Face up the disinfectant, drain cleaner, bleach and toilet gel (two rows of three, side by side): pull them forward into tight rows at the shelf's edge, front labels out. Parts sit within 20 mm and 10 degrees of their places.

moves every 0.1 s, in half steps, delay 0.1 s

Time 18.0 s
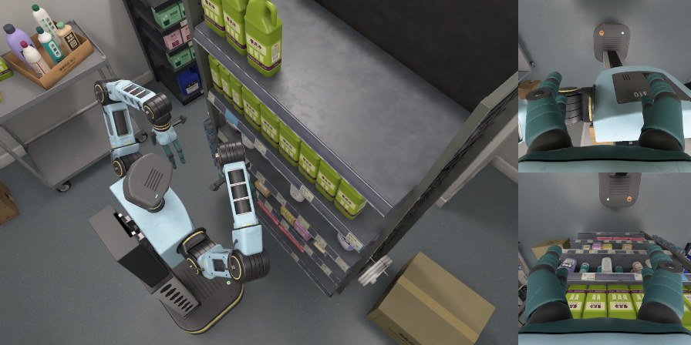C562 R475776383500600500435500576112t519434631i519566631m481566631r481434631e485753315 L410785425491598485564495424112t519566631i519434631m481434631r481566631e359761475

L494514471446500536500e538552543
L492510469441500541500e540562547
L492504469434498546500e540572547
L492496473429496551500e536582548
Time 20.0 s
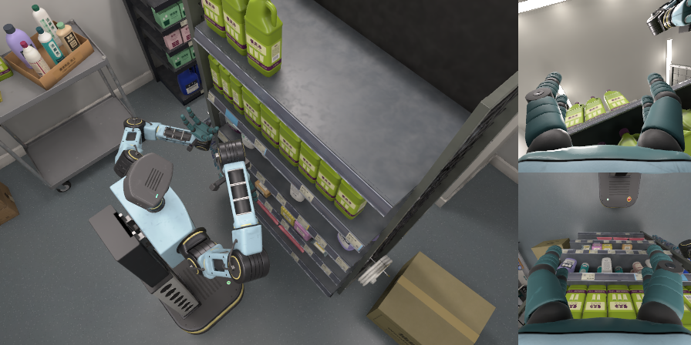C562 R474776383500600500435500576112t519434631i519566631m481566631r481434631e484753315 L438790460516403480580524445112t519566631i519434631m481434631r481566631e355836485

L523696593409504576500e419536445
L506706576412502569500e422526447
L487708558415500564500e426516448
L472706543420500559500e431506451
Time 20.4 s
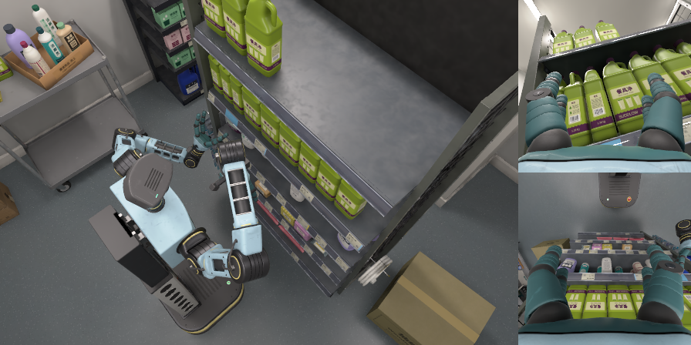C562 R474776383500600500435500576112t519434631i519566631m481566631r481434631e484753315 L443822477554420524568525431112t519566631i519434631m481434631r481566631e342843476

L460698525424498557500e435498454
L449686512429498551500e441492459
L443670500436496546500e448488464
L437652491443496540500e455486469
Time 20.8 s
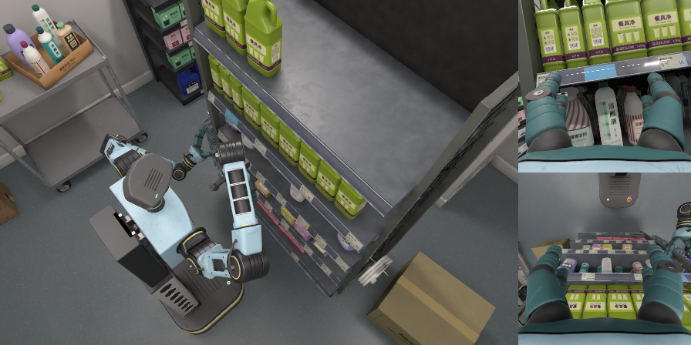C562 R474776383500600500435500576112t519434631i519566631m481566631r481434631e484753315 L437854482574455551562515423112t519566631i519434631m481434631r481566631e332843469

L438632484448494535500e462484473
L441612482455494530500e467484478
L447590480462494524500e474486483
L456572483471496520500e479488486
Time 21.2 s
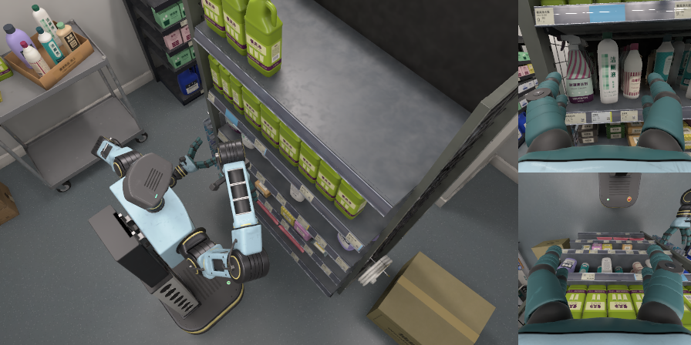C562 R474776383500600500435500576112t519434631i519566631m481566631r481434631e484753315 L428876480578486561562504422112t519566631i519434631m481434631r481566631e325841465

L466552485479496515500
L478532490486498509500
hold
hold
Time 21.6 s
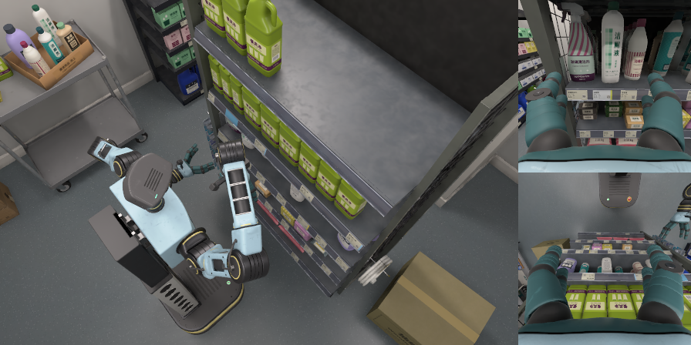C562 R474776383500600500435500576112t519434631i519566631m481566631r481434631e484753315 L422884478578499563563500422112t519566631i519434631m481434631r481566631e322839463

hold
L500500498
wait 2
Lt500502499i500498499m500498499r500502499
Lt500509496i500491496m500491496r500509496
Lt500519489i500481489m500481489r500519489
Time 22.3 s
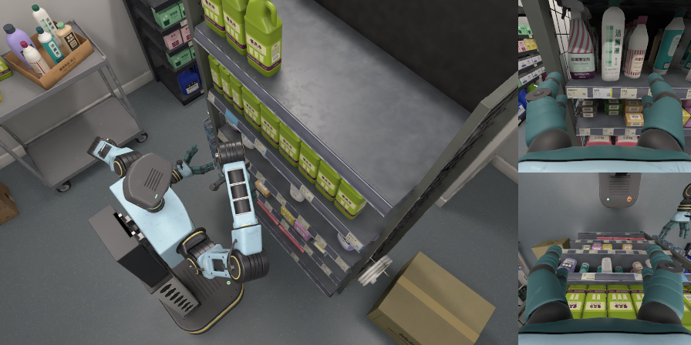C562 R474776383500600500435500576112t519434631i519566631m481566631r481434631e484753315 L422885478578500563563500422112t519567631i519433631m481433631r481567631e322839463

Lt500524484i500476484m500476484r500524484
Lt500520486i500479485m500479485r500521485
hold
hold
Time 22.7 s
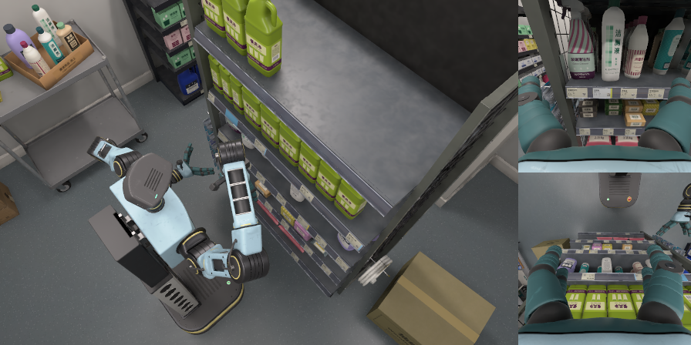C562 R474776383500600500435500576112t519434631i519566631m481566631r481434631e484753315 L422885478578500563563500422112t519592615i519410616m481410616r481590616e322839463

hold
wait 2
R498502498498498502500
R494508501497494507500
R489516506497488513500
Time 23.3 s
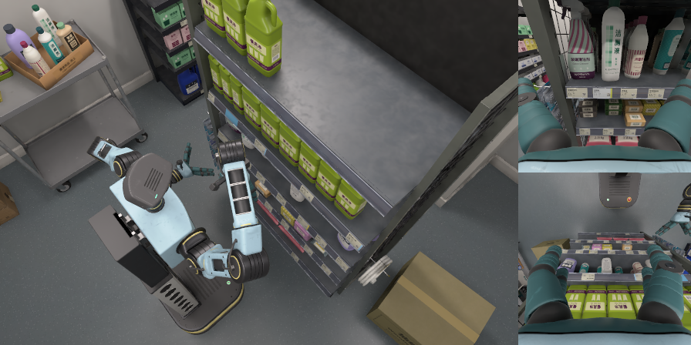C562 R474776383500600499435500576112t519434631i519566631m481566631r481434631e484753315 L422885478578500563563500422112t519595613i519406613m481406613r481594613e322839463

R484524510496482521500e526514517
R480530512496478529500e535522521
R476536513493472536500e542528526
R470540514493468544500e547532529
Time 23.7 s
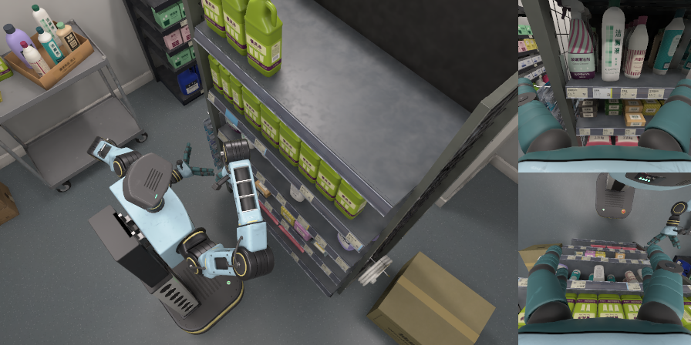C562 R472780385488599496428494569112t519434631i519566631m481566631r481434631e488755317 L422885478578500563563500422112t519595613i519406613m481406613r481594613e322839463

R464542514494464552500e552540534
R458542513496462560500e556548535
R453540512498460568500e559558537
R451536510499460576500e561570538
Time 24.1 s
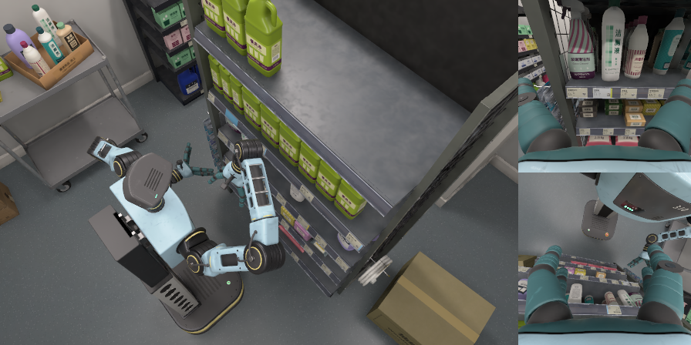C562 R465787388462592488420474554112t519434631i519566631m481566631r481434631e496761322 L422885478578500563563500422112t519595613i519406613m481406613r481594613e322839463

R450528506501460584500e561580536
R452520504505464593500e558592533
R456510503506468599500e555602529
R464500503510474606500e550610524
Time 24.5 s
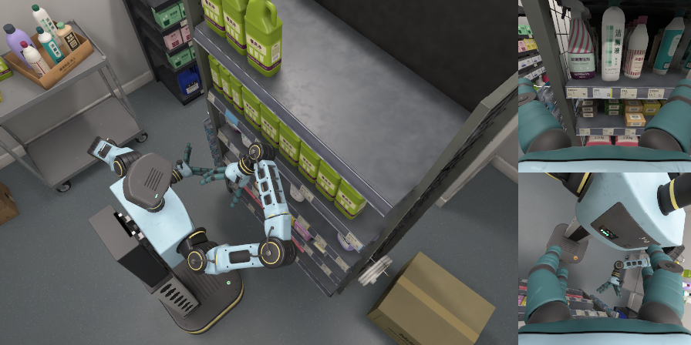C562 R457791389429566476430439537112t519434631i519566631m481566631r481434631e505772328 L422885478578500563563500422112t519595613i519406613m481406613r481594613e322839463

R476492503511480612500e545622519
R491484506512490616500e537632509
R508480509513500620500e526638499
R525478513511510620500e514640491 Le500502498
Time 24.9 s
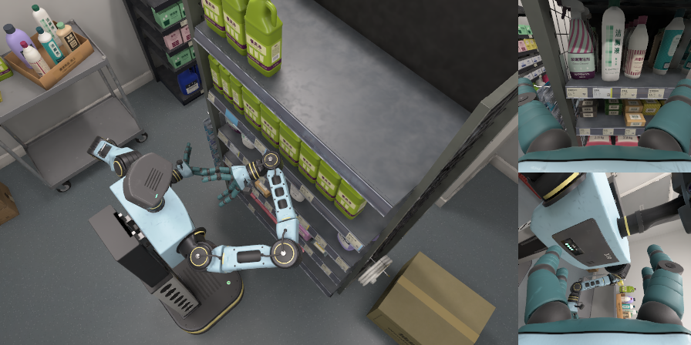C562 R452788390406517470475407526112t519434631i519566631m481566631r481434631e512790332 L422885478578500563563500422112t519595613i519406613m481406613r481594613e322839463

R546482517509520621500e503640483
R566490521505530622500e490638473
R585502525500540618500e479632459
R600518528493548616500e468628452
